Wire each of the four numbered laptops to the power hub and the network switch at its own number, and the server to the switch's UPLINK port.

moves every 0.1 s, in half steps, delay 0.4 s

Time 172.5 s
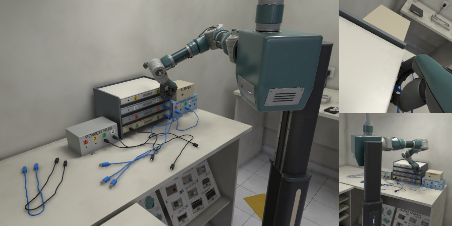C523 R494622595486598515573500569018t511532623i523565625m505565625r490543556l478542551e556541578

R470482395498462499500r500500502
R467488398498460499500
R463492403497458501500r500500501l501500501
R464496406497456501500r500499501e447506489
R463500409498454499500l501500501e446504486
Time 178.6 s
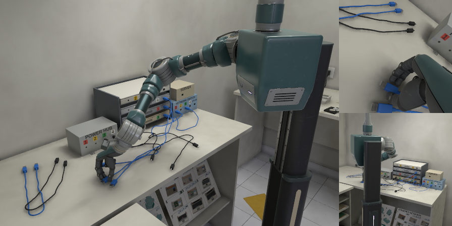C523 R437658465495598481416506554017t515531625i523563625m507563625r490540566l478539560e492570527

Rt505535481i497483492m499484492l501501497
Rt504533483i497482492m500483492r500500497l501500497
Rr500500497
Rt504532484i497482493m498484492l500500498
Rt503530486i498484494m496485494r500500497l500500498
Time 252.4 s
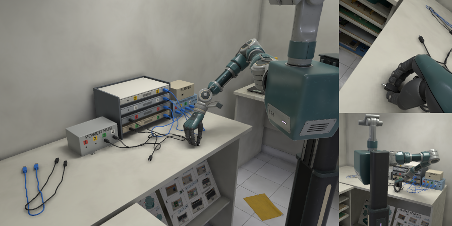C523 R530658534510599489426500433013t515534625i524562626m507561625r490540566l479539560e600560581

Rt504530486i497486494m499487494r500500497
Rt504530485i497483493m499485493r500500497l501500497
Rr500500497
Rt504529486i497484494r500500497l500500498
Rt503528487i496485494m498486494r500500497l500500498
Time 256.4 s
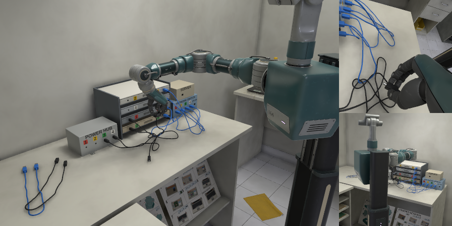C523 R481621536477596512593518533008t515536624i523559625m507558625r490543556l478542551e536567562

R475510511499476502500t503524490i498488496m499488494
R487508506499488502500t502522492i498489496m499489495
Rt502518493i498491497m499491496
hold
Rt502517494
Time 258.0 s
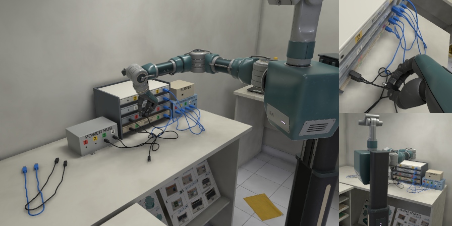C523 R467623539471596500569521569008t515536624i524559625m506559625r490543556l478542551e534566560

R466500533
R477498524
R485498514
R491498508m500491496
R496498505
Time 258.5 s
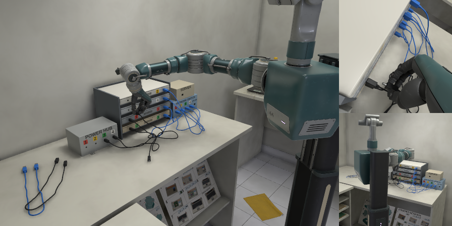C523 R458624548471596500569520569008t515536624i524559625m506559625r490543556l478542551e530566557

R499498504
R499498504
R497498503
R497498503
R497498501
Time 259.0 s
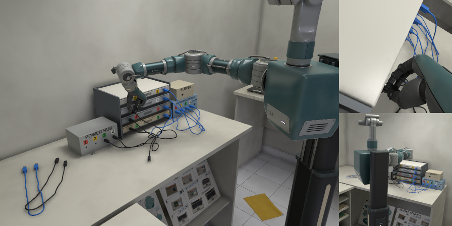C523 R453624552471596501569520569008t515536624i524558625m507559625r490543556l478542551e528566555

R497498501t503521492i498490496m499490495
Rt503523491i498489496m498489495
Rt503524490m498488494
Rt504525490i498488496
hold
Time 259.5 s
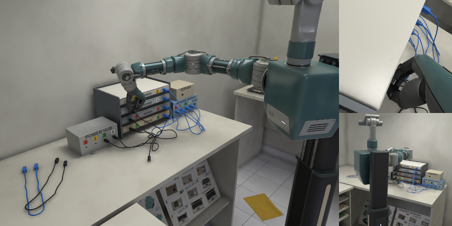C523 R452624554472596501569520569008t515536624i524558625m507559625r490543556l478542551e528566554

R500498500t505530486i497485494m500485492
R497498501t508543474i496477489m499478487
R494498504t509545471i496476488m499477486
R492498506501500503500t509546471i496475488m498476486
R492498506t509545471
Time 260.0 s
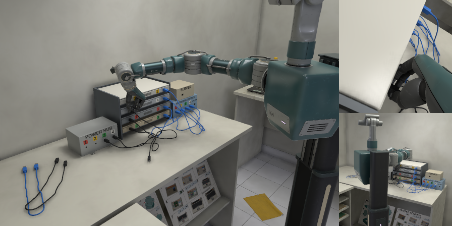C523 R452624554472596501569520569007t514536624i524558625m505559625r490543556l478542551e528566554

R492498506
R490496505
R489496509
R486498510
hold
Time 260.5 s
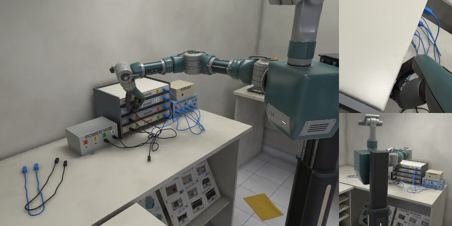C523 R451624555471596501569520569006t514537624i524558625m506559624r490543556l478542551e527566553

hold
R496500501
R504502495501498503500
R504502493
Rt508546470i495475487m499477487
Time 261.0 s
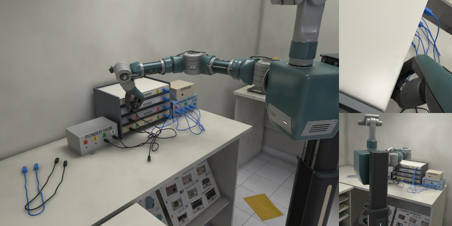C523 R451623555472596501570520569006t514537624i523559626m506559624r490543556l478542551e526567552

R501502496
hold
hold
Rt505536480i497480491m500482490
Rt501513495i499493497m500493497
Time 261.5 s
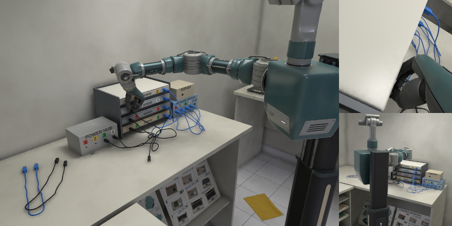C523 R451624554471596501569520569006t515537624i524558625m506558624r490543556l478542551e527566554

Rt500499500i501500500m501500500
R503502497t501499500i502501500m501501500
Rt501498500i501502500m500502500
R506500494i500502500m500502500
R522492480501498498500t500493500i500505500m500506500r500499501l500499501
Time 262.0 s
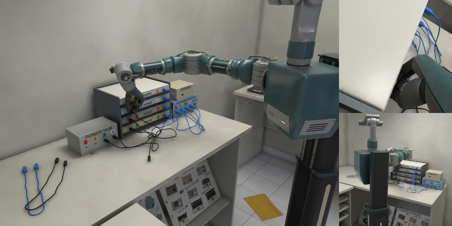C523 R451624555471596501569520570007t514537624i520559625m504559625r490543556l478542551e527566554

R543482466501496498500t500492500i500507500m501508500r500499502
R569476451503490497500i501504499m501506500r500498506l501498505
R591476444506482496500i501501500m501501501r500499504l501499504
R604480442509476492500m500498500r500499507e543482536
R610486444511472491500m500498500r500499505l500499505e539464530
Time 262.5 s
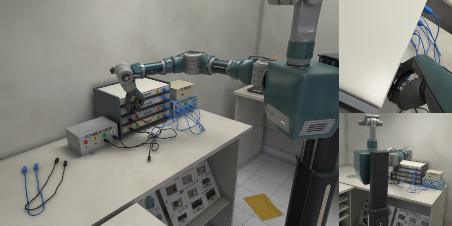C523 R453624553472596501568520570014t515533624i523563626m505563625r490543556l478541551e528566554

R613492445512468489500t500500501e536456525
R616496450512468489500e533468522
R614500456511472491500r500500501e528486518
R606504462508478494500e523492514
R584504471506486496500e516492510
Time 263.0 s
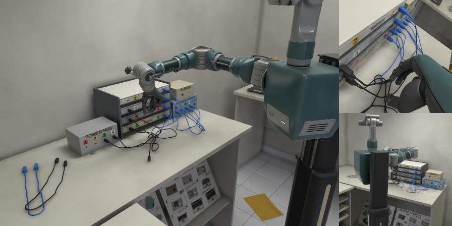C523 R476619539475597502555512582025t515527624i524566626m506567625r490541564l478539556e538562564

R559502480503492497500e511488506
R531502489503496497500e505492504
R512500496501498498500e504498501
R503500497e503504503
hold
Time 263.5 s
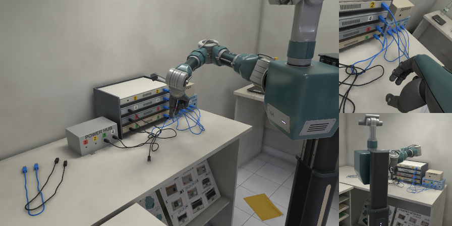C523 R504619528480598506535502594025t514527625i524566626m506566625r490540566l478539560e545557568

hold
hold
B506502500
B515505501
B527508501
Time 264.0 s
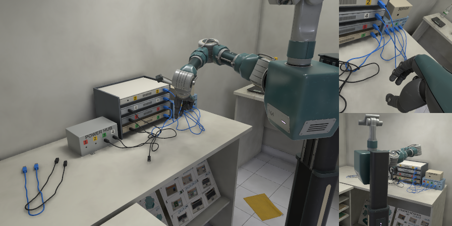C523 R508619527481598506533501594025t515527625i524566626m506566625r490540566l478539560e545556568

B536511502
B544514502
B548515502
B550516501
B549515501
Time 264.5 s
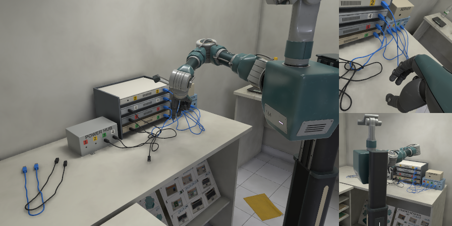C523 R503619524480598506533501594025t515527625i524566626m506566625r490540566l478539560e539556565

B546515502
B541513502
B534511501
B525507501
B514504501
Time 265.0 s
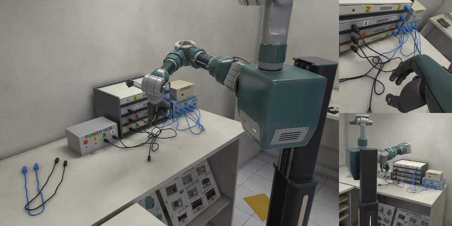C523 R478619511481598506533501595025t515527625i524566626m506566625r490540566l478539560e515556552

hold
hold
hold
hold
hold
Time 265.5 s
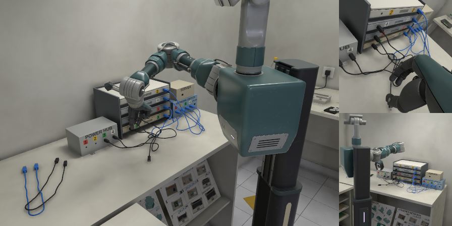C523 R462619502481598506532501595025t515527625i524566626m506566625r490540566l478539560e499556544

hold
hold
hold
R496494511500494500500
R489490526500486500500
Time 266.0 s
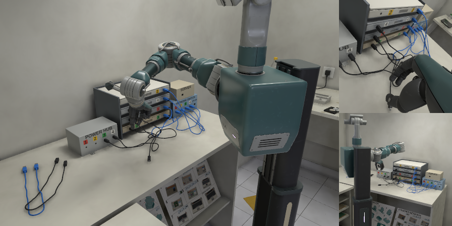C523 R463619502481598506532501595025t515527625i524566626m506566625r490540566l478539560e499556544

R486498535500472500500
R489508539500458500500
R495516534502448501500
R499522529502444501500
R505526523501444498500
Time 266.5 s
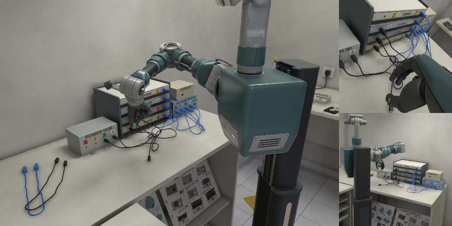C523 R461618505481598505527501596025t515527625i524566626m506566625r490540566l478539560e502557546

R509526518501444498500
R513526513500444500500
R516526508502444501500
R520524503502444501500
R522522499500444500500
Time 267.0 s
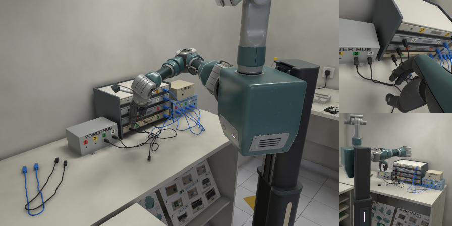C523 R459623514482598496481501598025t515527625i524566626m506566625r490540566l478539560e521565555

R522522497500444500500
R523522495502444501500
R522522492502444501500e578510488
R522522491500444500500
R525524489500444500500
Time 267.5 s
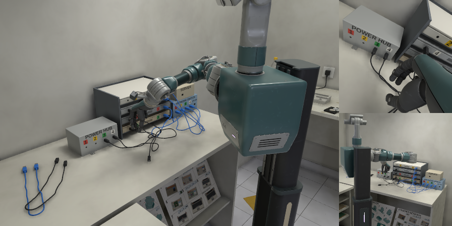C523 R463630515487598488435500576025t515527625i524566626m506566625r490540566l478539560e547574558

R525524487500446500500
R524524485500448500500e525478494
R525524483502452501500
R520524485502464501500
R514522490500476500500
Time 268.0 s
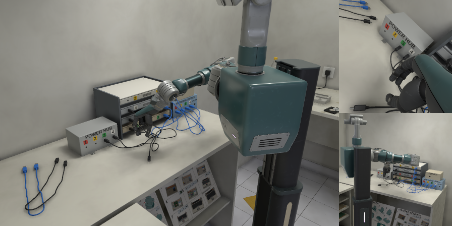C523 R470636513495599484405500532025t515527625i524566626m506566625r490540566l478539560e566575556

R506514494500488500500
R501504496500496500500
hold
hold
hold
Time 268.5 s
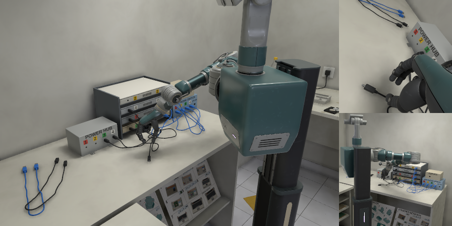C523 R476642510500599484400500495025t515527625i524566626m506566625r490540566l478539560e569569555

hold
hold
hold
R499500497
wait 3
R502512482
R503528467500502500500
R503540461e475528504
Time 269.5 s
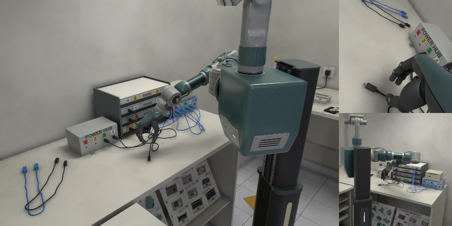C523 R476643510501599484400500493025t515527625i524566626m506566625r490540566l478539560e568568556

R502544463500502500500e472532503
R501542473
R501536484
R503528492
R501520496
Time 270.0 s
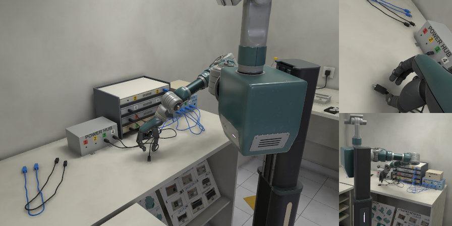C523 R476649504501599484400500494025t515527625i524566626m506566625r490540566l478539560e565572556

R501510498
hold
hold
hold
hold
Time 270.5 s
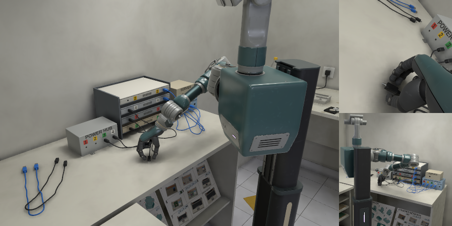C523 R476657501501599484400500495025t515527625i524566626m506566625r490540566l478539560e560576557

R501504498501502498500m500501500
R501508498
R501500498500500500500
hold
Rm500501501
R501500498
hold
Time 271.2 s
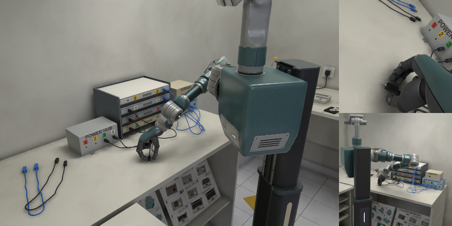C523 R476658501501599484400500495024t514527625i524566626m506566624r490540566l478539560e559576557

hold
R501502498
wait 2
R501504498t501506500i500494500m500495501
Rm500490501
R503504499501502498500t500506500i500494500m500495501
Rt500506500i500494500m500494500
Rt500502499i500498499m500499499
Rt501516494i499492497m500491496r500500499l501501499
Rt503529487i497486494m499486493r500500497l501501497
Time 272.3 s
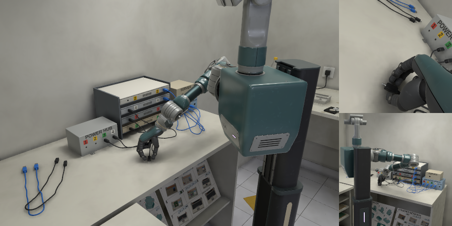C523 R476657501500599484400499495017t515531625i524562626m506563625r490540566l478539560e559576557

Rt504533484i497484493m499484492
Rt505534483i497482493m498483492r500500497
Rr500500497l501500498
Rl501501498
Rt503532484i496484493m504486493r500500497l501501498
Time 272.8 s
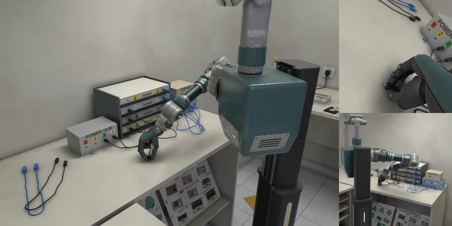C523 R476658501501599484400500496008t515535624i524558625m507558624r490540565l479539558e559576557

Rt501528487i495484493m505488494r500500497l500500498
Rt501527488i495485494m504488495l500500498
R497494491t500525490i496487495m501488495r500501497l500500498
R489476482500504500500t499524490i497488495m500489495l500501498
R478464471501516498500t498519493i498489496m500490495
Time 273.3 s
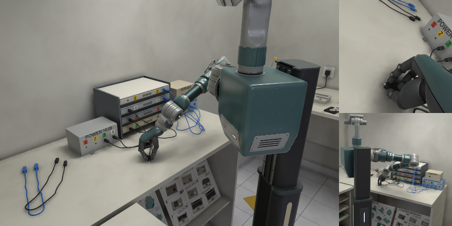C523 R476658501501599484400500496006t517536624i526558626m501556624r490540561l479540555e559576557

R468460462499534496500t497514496i498492498m500493497r500501498l500501499e429496506
R463464460499546496500l500501499e394474509
R462470462501552498500t498515494i498492497r499501499e367460500
R461474464499556497500t498516494m500492496r499502499
R463476465497558497500t498514495i498493497m500493497
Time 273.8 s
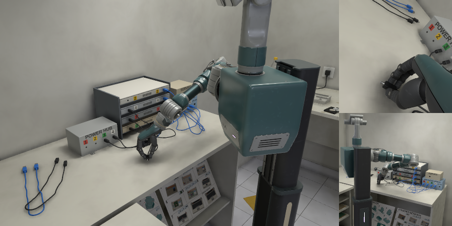C523 R474653498501599484400501501007t519536624i524558625m505557625r490541557l479541552e556577557

R466478470497558497500t498516494m500492496r500501500
R467482472497558497500t499519493i498491497m500490496
R466484476497558497500t499521492i498490496m500490495e405492456
R465486478497558497500m500489495
R466488482494558498500
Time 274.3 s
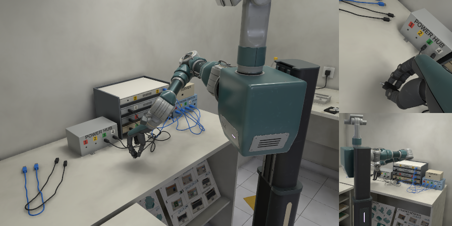C523 R463646489496598483412505548008t519535624i524558625m505557625r490543556l478542551e521568555

R465486484494558498500
R464490488496558499500
R461492491496558501500t499519493i498491497m500490495
R460494495496558501500t498515495i499493498m501492497
R460496499496558501500e470498471
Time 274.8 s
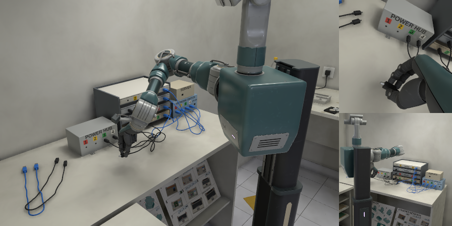C523 R453642484489598483450509586007t519535624i524558625m505557625r490543556l478542551e496564543

R460500506495556503500e472500470
R460502512495556503500t498514495i498494498m499491496
R460508518495556503500t499513495i498495498
R460514525497556503500t499512496m499492496
R463516530497554503500
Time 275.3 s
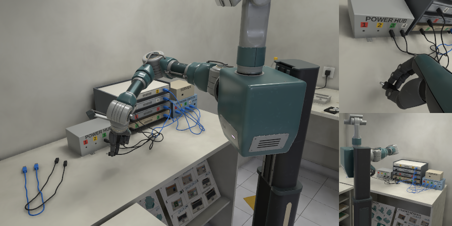C523 R442640482482597487502514599008t519535624i524558626m506558626r490543556l478542551e484564532

R465520535496550505500t500514495m500491495
R470522532496542505500t500516495i499494498
R478522527499530504500t500517494i499493498m500490495
R489514515499518502500t500518494
R498506506i499492497
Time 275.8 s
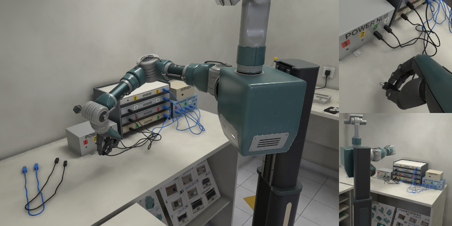C523 R430643489474597495551518584008t518535624i523558625m505558626r490543556l478542551e479567527

Rt500517494
hold
Rt500515495i498494498
hold
hold
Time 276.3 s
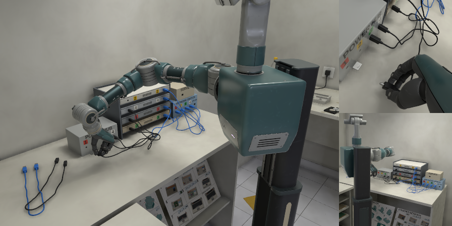C523 R425648495472596500570520569008t519535624i524558626m506558626r490543556l478542551e478570525

R503496499
hold
hold
Rm500491496
hold
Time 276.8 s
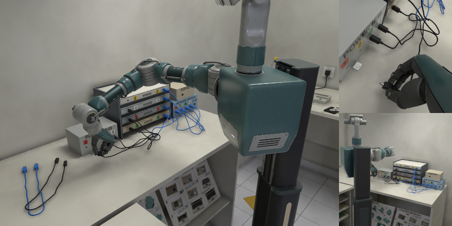C523 R425648495472596500569521569008t519535624i524558626m506558625r490543556l478542551e478570525

Rt500514495i499494498
R504500495503492499500t500513495
R508502490504480495500t500513496i499495498
R506504487507468492500t500512496m500492496
R501506490510460491500
R498510493511454491500
R497510495513452492500t499514495m500491496e491492489
